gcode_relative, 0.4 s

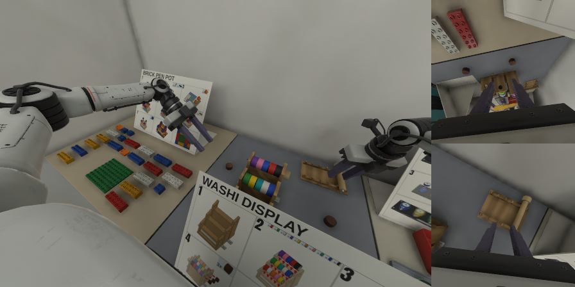R 671 -178 84, 28 10 -96, 33 -94 0, 40. L 500 302 154, 5 -69 -72, 100 -2 9, 50. Base. Camera 144 44 515, 67 39 -63, 51 -86 0

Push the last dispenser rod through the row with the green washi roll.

T1 G91 G1 X55.3 Y-32.2 Z-8.2 A0.9 B-1.6 C-14.4 S39.7
